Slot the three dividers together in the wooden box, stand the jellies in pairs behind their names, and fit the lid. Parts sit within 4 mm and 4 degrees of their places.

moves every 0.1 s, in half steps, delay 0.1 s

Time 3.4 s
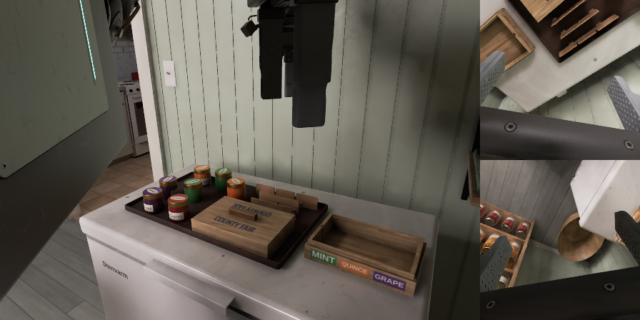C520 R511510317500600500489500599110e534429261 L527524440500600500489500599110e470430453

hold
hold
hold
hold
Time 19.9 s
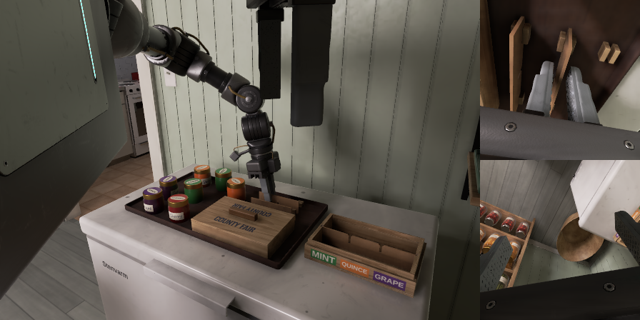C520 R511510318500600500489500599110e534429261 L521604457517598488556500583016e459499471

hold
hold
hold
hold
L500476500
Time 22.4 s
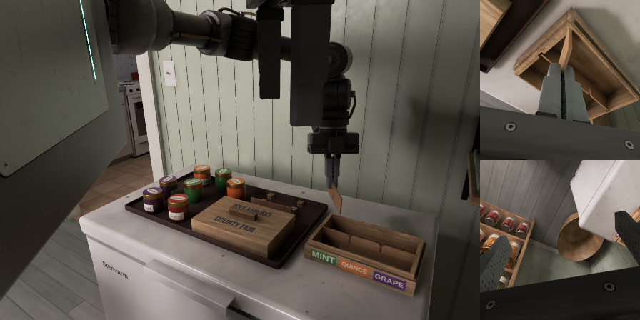C520 R511510318500600500489500599110e534429261 L556579421498598479600500492002e502492452

L558502442500542500500e576484421
L558502442500542500500e574480412
L558504442501542499500e574484407
L558506442500542500500
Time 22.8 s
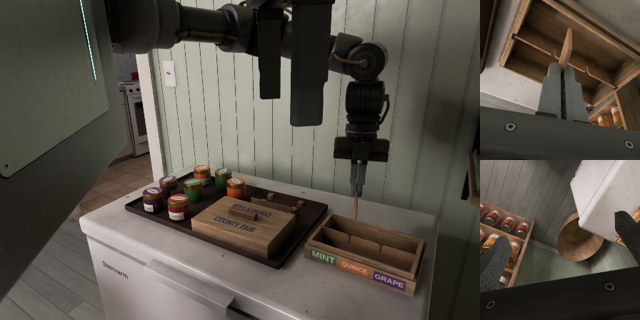C520 R511510318500600500489500599110e534429261 L567580410492598481594500465002e517490438

L553514446500540500500
L543518456499530499500
L529522469
L513516488
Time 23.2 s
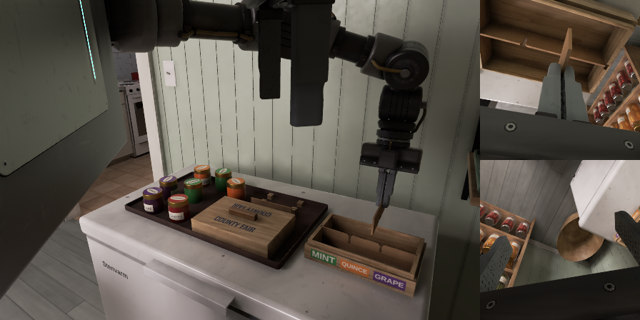C520 R511510318500600500489500599110e534429261 L577582399488598483582500443002e528490418

hold
hold
hold
hold
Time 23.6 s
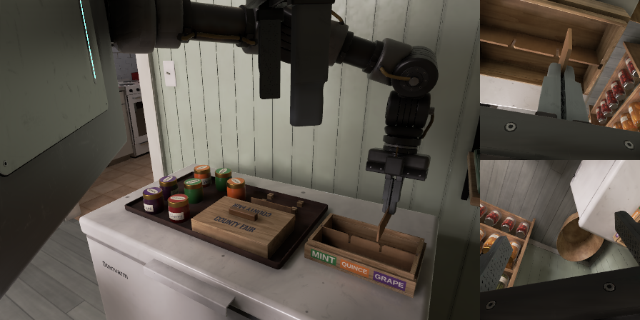C520 R511510318500600500489500599110e534429261 L579584398488598483581500442002e530492415

L499524496
L497548497
L496556499
L499546501
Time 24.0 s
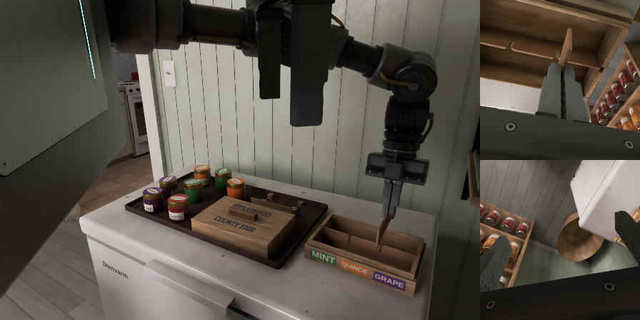C520 R511510318500600500489500599110e534429261 L578588397488598483581500442002e530494414

L500534500
L499534499
L500538500
L500548500
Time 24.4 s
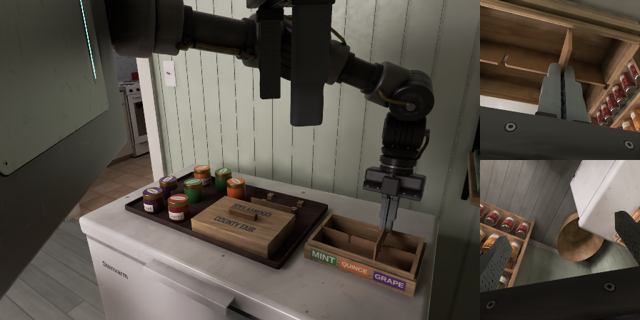C520 R511510318500600500489500599110e534429261 L578595397488598483581500442002e530500411

L500546500
L501536499
L500518500
L500508500
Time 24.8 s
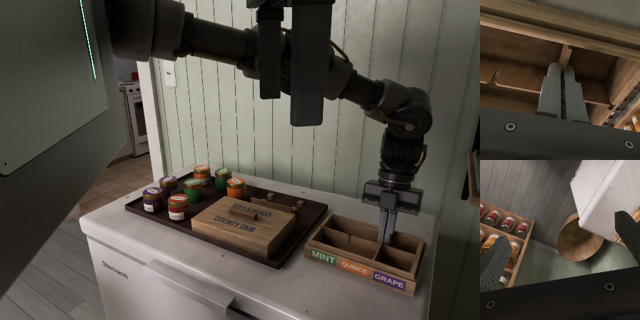C520 R511510318500600500489500599110e534429261 L578603397488598483581500442002e530506406

hold
hold
hold
L500502500501502501518
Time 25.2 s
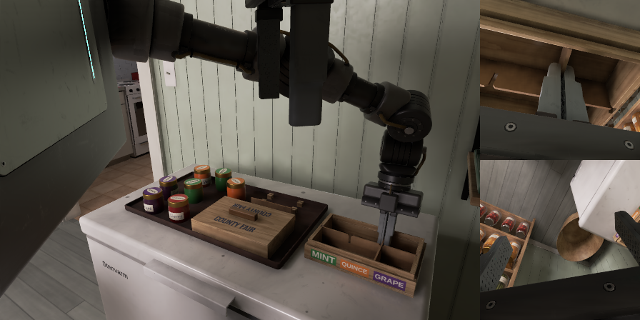C520 R511510318500600500489500599110e534429261 L578604397488598483581500442002e530507405

hold
hold
hold
hold
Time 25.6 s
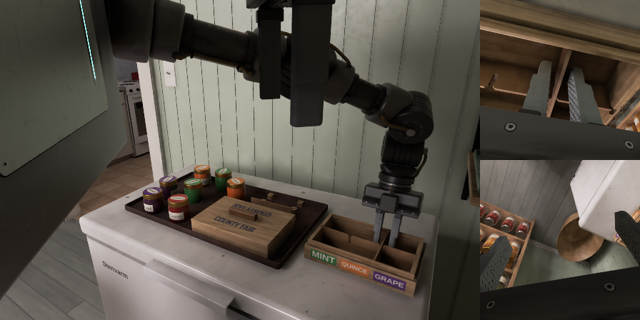C520 R511510318500600500489500599110e534429261 L578604397487598483581501441020e531507403

hold
L500484500
L500456500
L500428500500490500514
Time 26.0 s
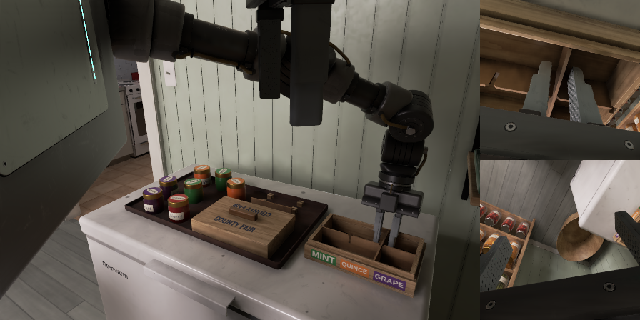C520 R511510318500600500489500599110e534429261 L578603397487598483581500441020e531507404

L499410501500476500500
L489408508500464500500
L474412519500458500500
L457432533500456500500
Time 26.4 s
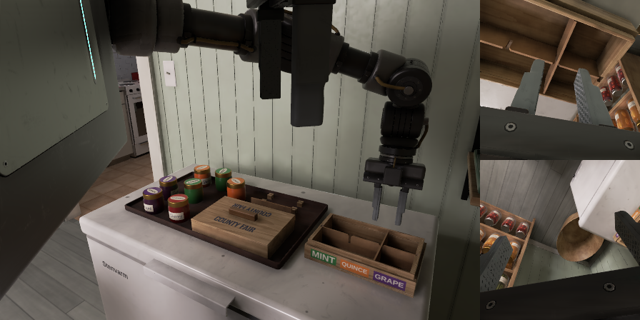C520 R511510318500600500489500599110e534429261 L577587398491598482589500455034e528496416

L441456546500456500500
L428480552499456501500e420494610
L423494558499456501500e413500603
L423498558499454501500
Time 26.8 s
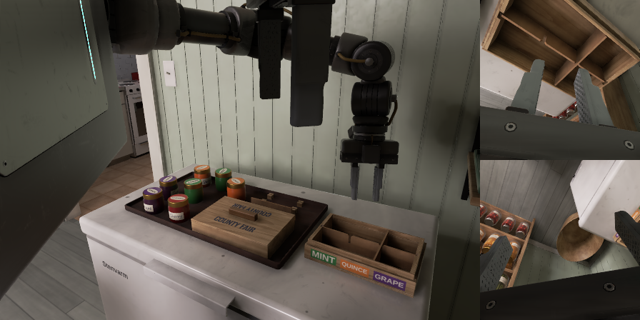C520 R511510318500600500489500599110e534429261 L566579407496598480598500482034e517492438

L424500557500454500500
L424500557500454500500
L424500557500456500500
L425500558499456501500
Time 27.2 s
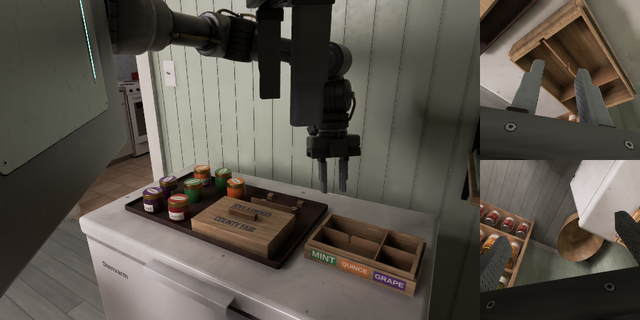C520 R511510318500600500489500599110e534429261 L552579418503598480599500512034e500493454

L423500558499456501500
L424500559499456501500
L424500559500456500500
L425500558500456500500
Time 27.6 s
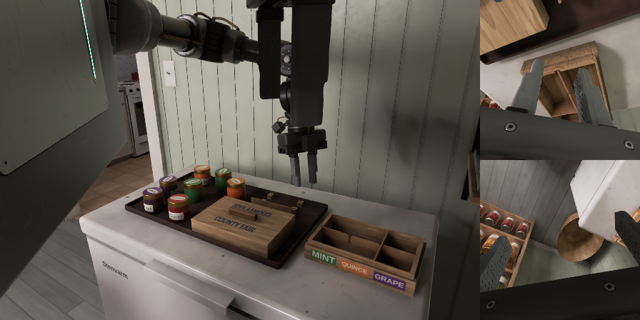C520 R511510318500600500489500599110e534429261 L538579429508598481592500539034e482493465

L423500558500456500500
L424500559500456500500
L424500559500454500500
L424502559500454500500
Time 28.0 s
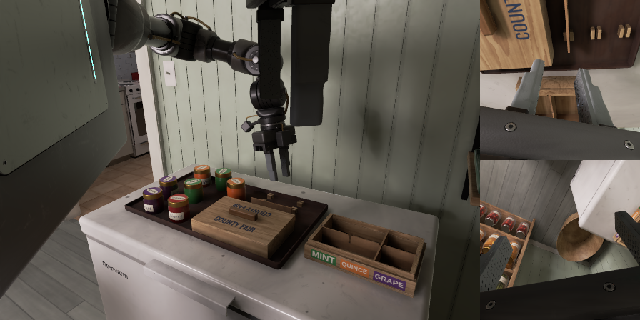C520 R511510318500600500489500599110e534429261 L524579440513598484577500564034e464492472

L425504558500456500500
L433506551500464500500
L448510539500478500500
L468510525
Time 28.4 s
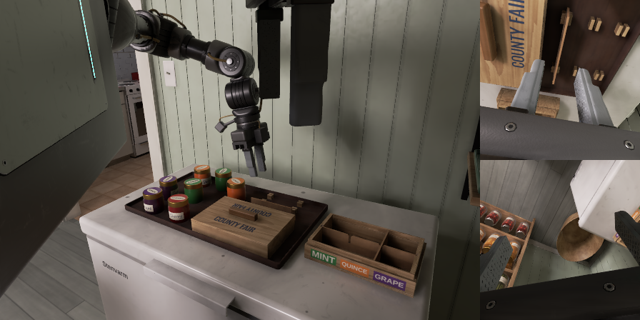C520 R511510318500600500489500599110e534429261 L511580450517598488557500582034e446488474

L486506511
hold
hold
hold
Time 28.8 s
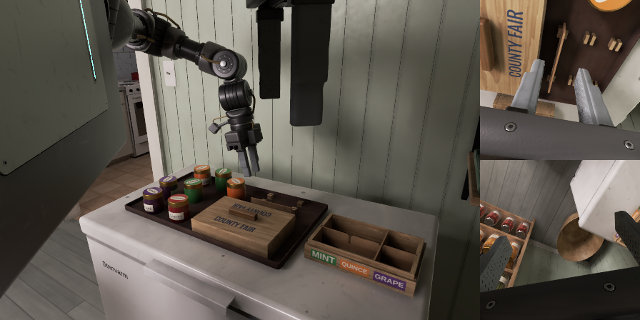C520 R511510318500600500489500599110e534429261 L508581452518598489556500583034e442487474

hold
L500500500
L507510496500500500482
L520526486
L532550478
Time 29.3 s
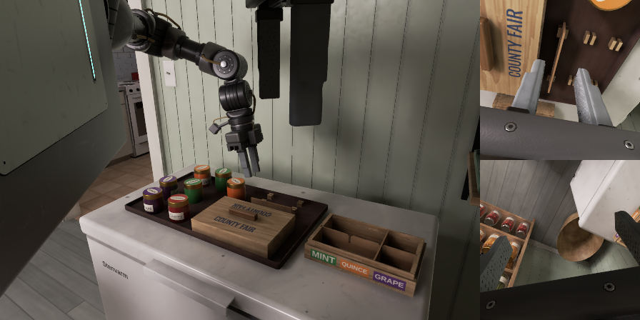C520 R511510318500600500489500599110e534429261 L508582452518598489556500583025e442487474

L537572475
L530582479
L517578489e545530492
L504564496500500500500
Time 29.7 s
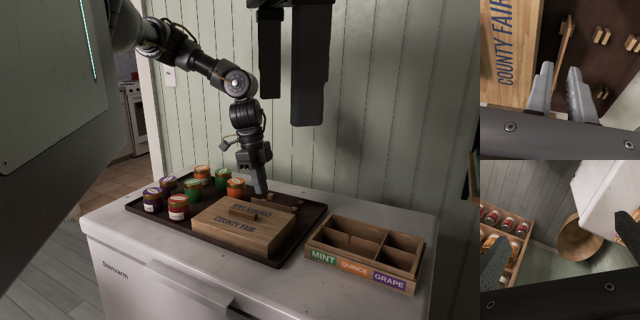C520 R511510318500600500489500599110e534429261 L515595448517598488556500583016e452493473

L500548500
L499532499
hold
L500504500
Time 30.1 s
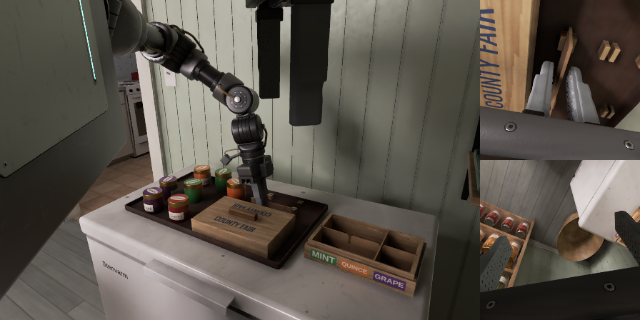C520 R511510318500600500489500599110e534429261 L515604448517598488556500583016e457497472

hold
L500500500500500500484
hold
hold
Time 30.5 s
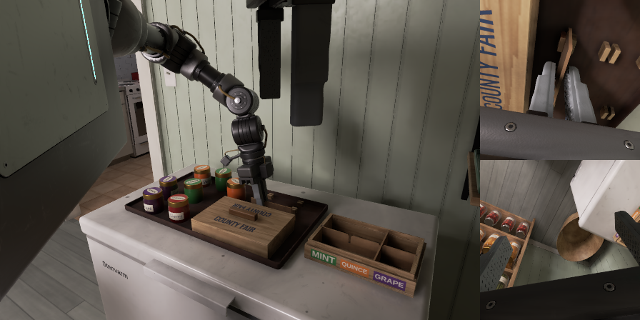C520 R511510318500600500489500599110e534429261 L515604448517598488556500583005e457497472

hold
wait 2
L500476500
L500450500
L500426500500506500500
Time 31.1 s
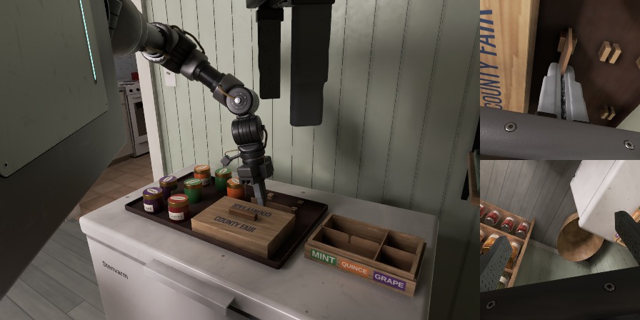C520 R511510318500600500489500599110e534429261 L515604448517598488556500583002e457497472

L499424496500514500500
L504424493500526500500
L513432488500534500500
L523442481499540501500
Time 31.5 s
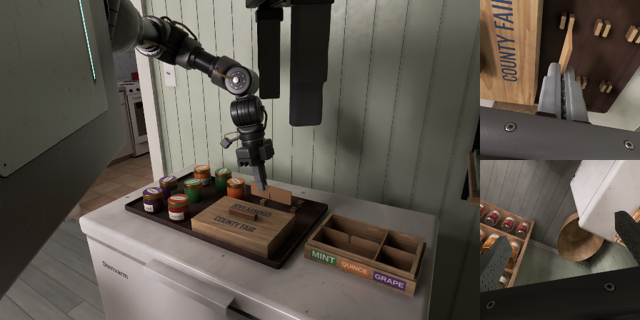C520 R511510318500600500489500599110e534429261 L515590447517598487562500578002e453492474

L533454471500542500500
L543470464501544501500
L549480458500544500500
L552490459500542500500
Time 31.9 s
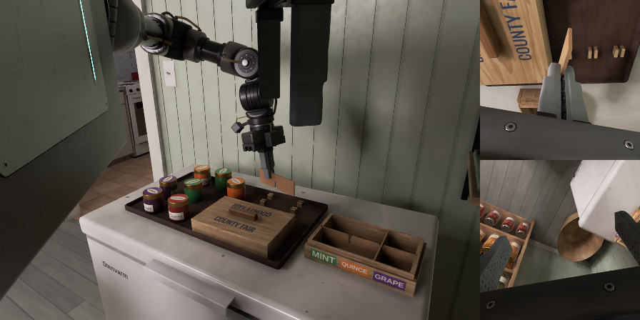C520 R511510318500600500489500599110e534429261 L520580443513598483581500559002e458491473

L552496459500542500500e575504480
L553500457500542500500e575500477
L553500457500542500500
L552500459500542500500
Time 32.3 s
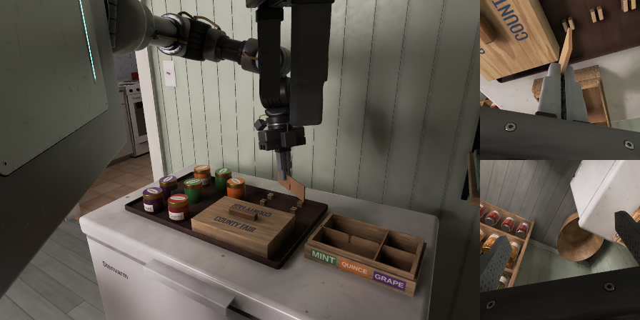C520 R511510318500600500489500599110e534429261 L530579435507598480594500534002e472491469

L550500457500542500500
L552500459500542500500
L550500457500542500500
L552500459500542500500
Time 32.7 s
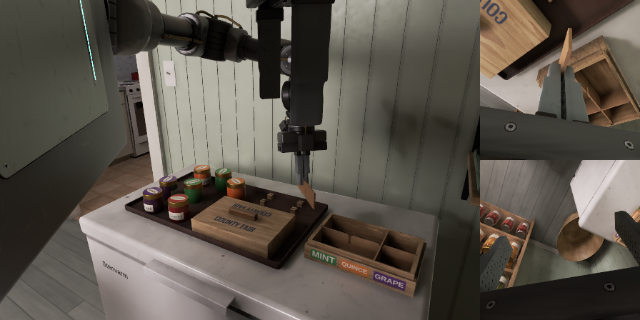C520 R511510318500600500489500599110e534429261 L540579427501598479600500507002e485492464

L552500459501544499500
L552500459501544499500e576490449
L552500459500542500500e576476443
L552502459500542500500
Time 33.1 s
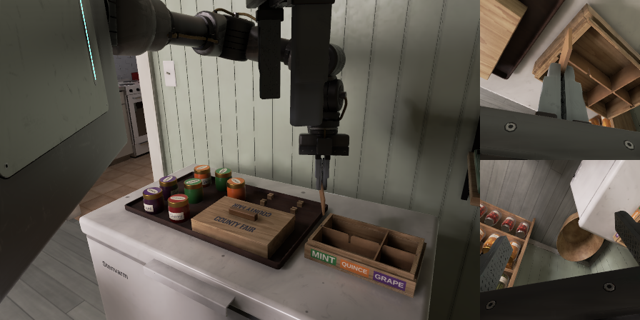C520 R511510318500600500489500599110e534429261 L549580420496598480598500479002e499492455

L553504460500542500500
L550510460501542499500
L547512463500540500500
L539518468500530500500
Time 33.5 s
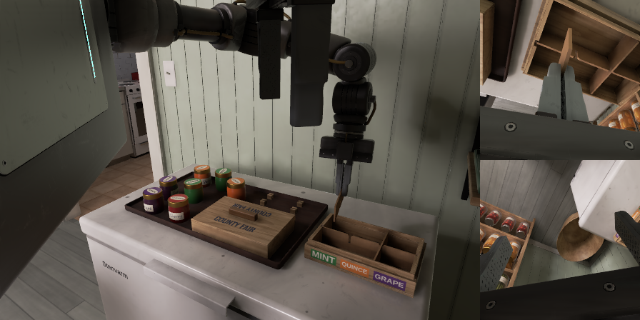C520 R511510318500600500489500599110e534429261 L559580412490598482589500454002e512489443

L529520478500516500500
L514516489501506499500
hold
hold
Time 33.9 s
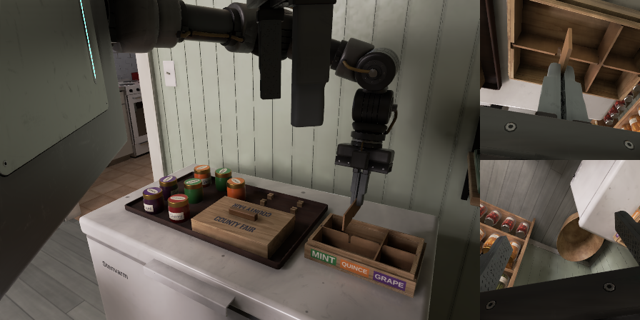C520 R511510318500600500489500599110e534429261 L565584407487598483581501442002e520491434

hold
hold
L499524499499500501500
L497548497
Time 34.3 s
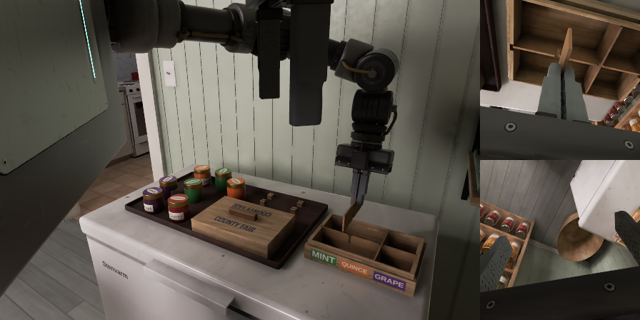C520 R511510318500600500489500599110e534429261 L565584407488598484581500441002e519491434

L496558499
L499548499
L500536500
L500532500
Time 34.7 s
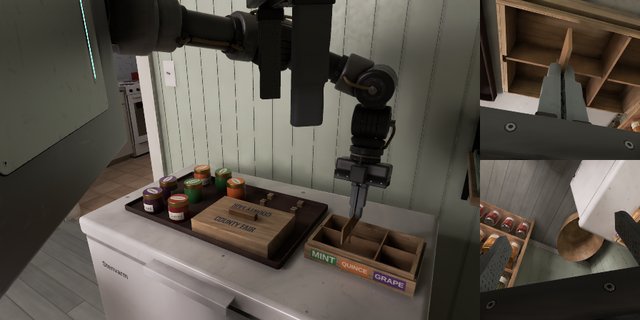C520 R511510318500600500489500599110e534429261 L565593407487598483581501441002e520496432

L500538500
L499548499
L500546500
L500536500
